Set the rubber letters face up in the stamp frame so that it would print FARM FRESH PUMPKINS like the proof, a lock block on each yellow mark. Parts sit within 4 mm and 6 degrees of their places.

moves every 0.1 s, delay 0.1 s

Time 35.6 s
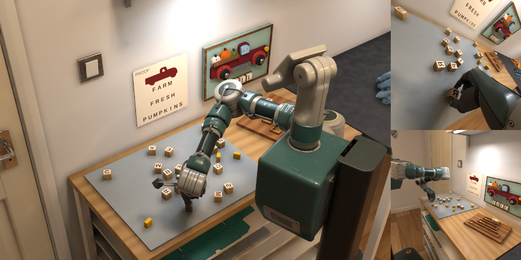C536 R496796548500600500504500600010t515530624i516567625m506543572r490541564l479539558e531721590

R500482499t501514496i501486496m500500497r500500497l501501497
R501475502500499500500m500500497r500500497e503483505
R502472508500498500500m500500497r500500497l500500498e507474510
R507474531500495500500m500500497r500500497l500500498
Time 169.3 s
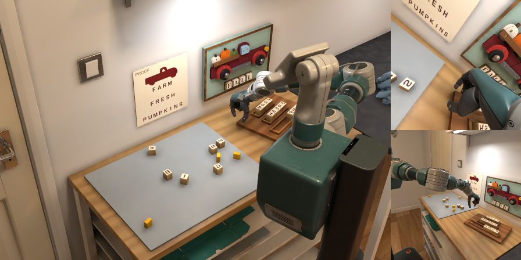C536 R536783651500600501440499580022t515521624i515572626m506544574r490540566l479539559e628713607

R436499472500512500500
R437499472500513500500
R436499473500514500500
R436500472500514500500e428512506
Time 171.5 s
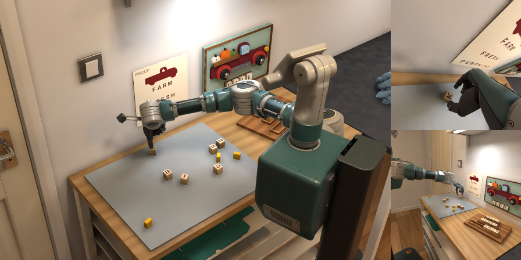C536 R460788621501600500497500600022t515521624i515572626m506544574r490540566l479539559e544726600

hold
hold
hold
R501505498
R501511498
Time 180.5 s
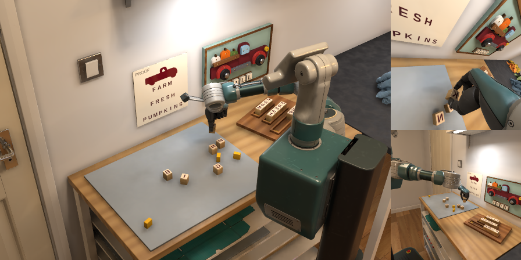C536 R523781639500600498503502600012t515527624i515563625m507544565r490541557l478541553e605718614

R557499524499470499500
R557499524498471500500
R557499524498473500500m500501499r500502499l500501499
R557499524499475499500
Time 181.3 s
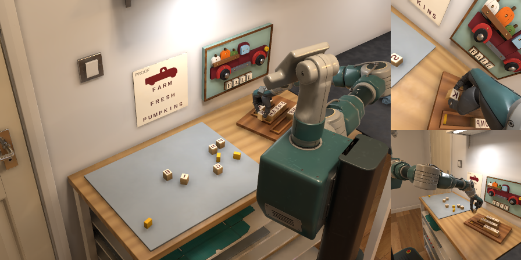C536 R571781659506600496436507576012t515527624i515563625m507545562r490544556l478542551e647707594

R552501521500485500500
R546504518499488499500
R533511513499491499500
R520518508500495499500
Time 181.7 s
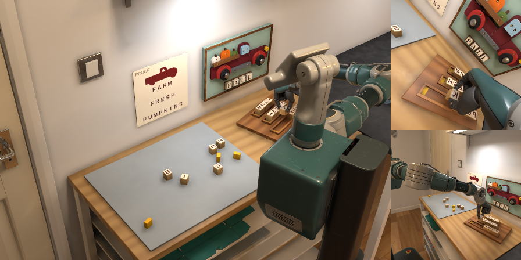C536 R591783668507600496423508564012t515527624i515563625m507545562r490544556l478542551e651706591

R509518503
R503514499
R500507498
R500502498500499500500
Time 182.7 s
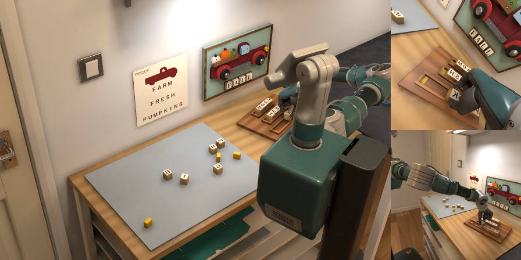C536 R594790669507600496422508562012t515527624i515563625m507545562r490544556l478542551e649707592

R499499498
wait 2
R500500499
R500502501
R500503502499501501500
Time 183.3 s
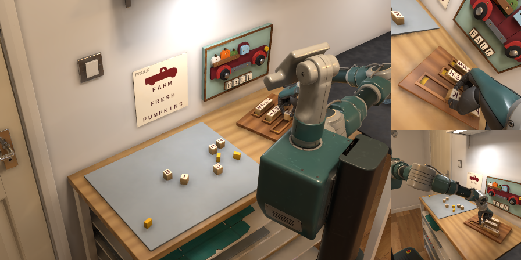C536 R593790669507600496422508562012t515527624i515563625m507545562r490544556l478542551e649707593

R499503502
R499504501
R500504499502500502500
R501504497504500504500
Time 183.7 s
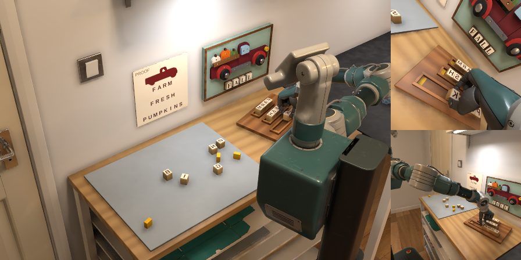C536 R593792670506600495422508562012t515527624i515563625m507545562r490544556l478542551e648708593

R502502497504500505500
R503502498503500504500t500513497i502488497
R502501499502500503500t500506499i501495499
Rt500499500i500500499
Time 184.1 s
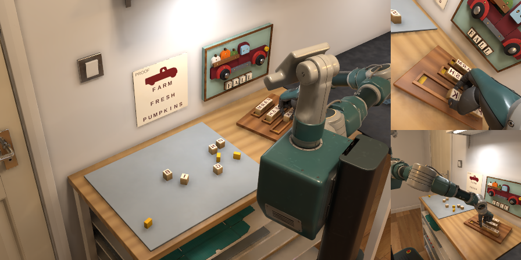C536 R594794670500600500422500562012t515527624i515563625m507545562r490544556l478542551e649707592

R499500499i500501500
R499500498t500498500i500501500
Rt500498500i500502500
Rt500496500i500503500
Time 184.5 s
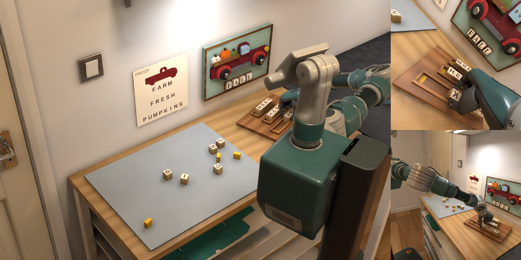C536 R594794670499600501422499562015t515525624i515565625m507545562r490544556l478542551e649707592

Rt500495500i500507500m500499505r500498504l501498503
Rt500497500m500498507l500499503
Rm499498508r500498507l501498506
R500498499i500502500m499500506r500499504l500499503
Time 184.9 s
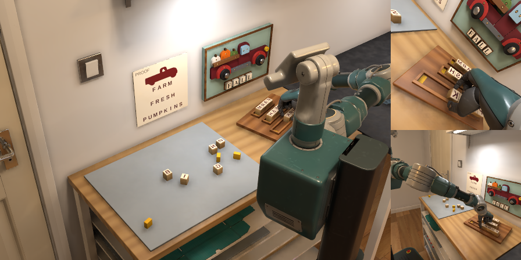C536 R594794670499600501422499562022t515521624i515571625m507543568r490542559l478541553e649707592

R500492499m499501505l501498503
R499484498m500500502r500500502l501499503
R492478491501496500500m500500502
R482475482500490500500r500500502
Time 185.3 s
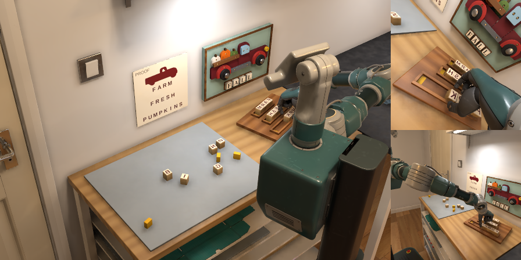C536 R594790670499600501422499562023t515520624i515573625m506543573r490541563l479539558e651706590

R469480471500483500500r500500502l500500501
R458489463500477500500
R452496458500474500500r500499501
R450498456499473500500
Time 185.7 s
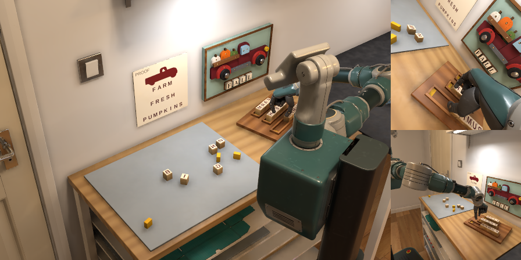C536 R579783657499600501408499538023t515520624i515573625m506543574r490541565l479539559e651706590

R451499456499473500500
R451500456500473500500
R451500456500473500500
R451499456499473500500
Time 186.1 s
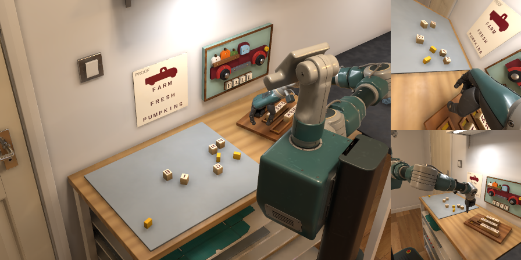C536 R558783639499600501400499499023t515520624i515573625m506543574r490540566l479539559e644709597

R451499456499473500500
R451499456500473500500
R452500456500473500500e460508522
R452499456500473500500e455507521
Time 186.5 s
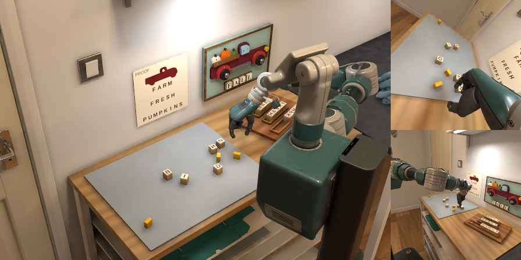C536 R537783621500600500408500460023t515520624i515573625m506543574r490540566l479539559e629713606

R451499456500473500500e448506520
R452500455500473500500e444507517
R452499456500473500500
R452499456500474500500
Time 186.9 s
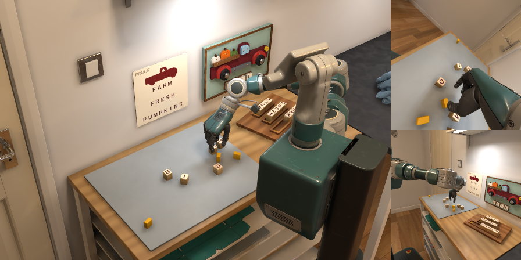C536 R516783603500600500432500427023t515520624i515573625m506543574r490540566l479539559e605716614

R455500458499475500500
R459500462499477500500e442506499
R466502469500481501500
R474505475501486501500
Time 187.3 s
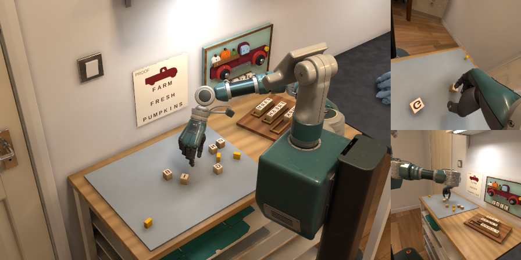C536 R497784586500600500462500407023t515520624i515573625m506543574r490540566l479539559e580719615

R484509483500491500500
R493510492500495500500
R498507498
R500503499
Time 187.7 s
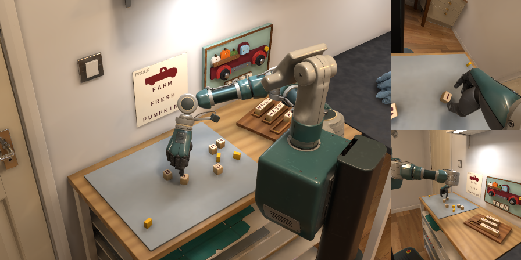C536 R491787581500600500474500403023t515520624i515573625m506543574r490540566l479539559e573722613

hold
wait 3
R501500499
hold
hold
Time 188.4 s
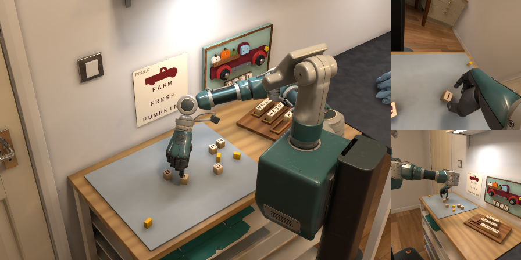C536 R491788581500600500474500404023t515520624i515573625m506543574r490540566l479539559e573722613

hold
R502506498500501500500
R503512498
R502515499
R500514499t500502500i500498500
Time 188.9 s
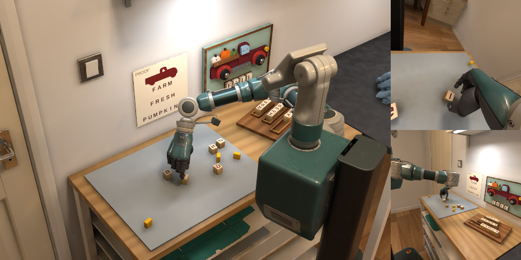C536 R492791581500600500473500404023t515520624i515573625m506543574r490540566l479539559e574724613

R500512498t500505500i500495500
R500509498
R501505499t500504500i500495500
Rt500504500i500495500
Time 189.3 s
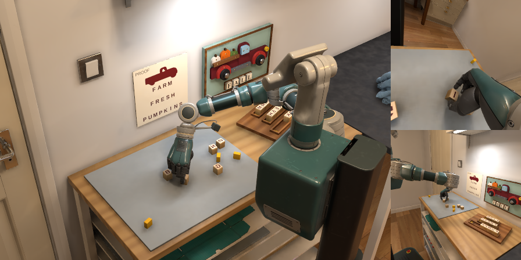C536 R492796581500600500473500404017t515525624i515569625m506543574r490540566l479539559e573726612

Ri500495500
Rt500504500i500495500
Rt500502499i500497499
Rt501507498i501493498m500500499r500501499l500501499
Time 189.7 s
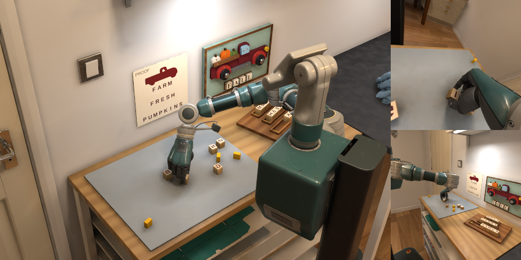C536 R492796581500600500473500404012t515527624i515565626m506543574r490540566l479539559e573726612

R500498499t501512497i502488496m500500497r500500497l501500497
R500490499t501514496i502487496e500492501
R500481499500501500500m500500497r500500497l501500497
R503474500500502500500i501487496m500500497r500500497l501500497
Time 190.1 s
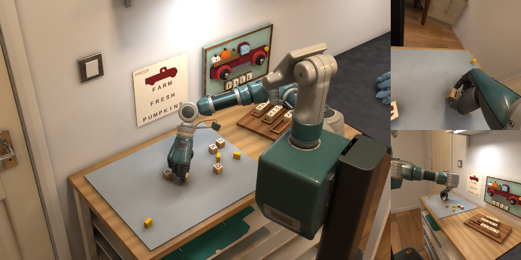C536 R492792581500600500472500404011t515528624i516564625m506543571r491540563l479539556e574723613

R508471505500504500500t501513497m500500497
R522474518501513500500m500500497r499500497l500500498
R537481531501522500500e556485507
R548489539501527499500m500500497r500501497l500501498e568487503
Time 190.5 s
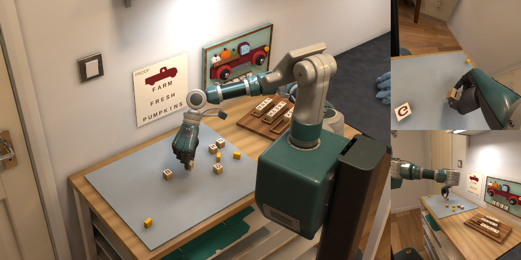C536 R501782589500600501455501411011t515528624i515564625m506544567r490540559l479539554e589717615

R550494541501528499500e568489497
R549499541501528499500m500500497r500501498e566493491
R548499541501528499500m500501498r499501499l500501499e562493486
R549500541501529498500e557491483
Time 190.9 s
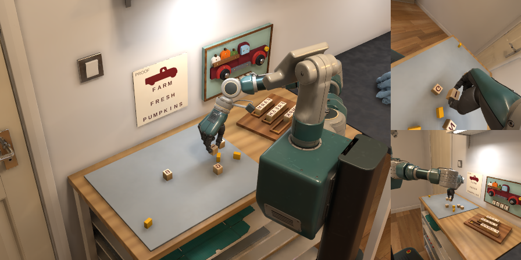C536 R522781607501600501423502437011t515528624i515564625m506544564r490541557l479540552e617714611

R550499541502529498500
R550499541501528499500m500501499r500501499l500501499
R550499541501528499500
R549500542501528498500
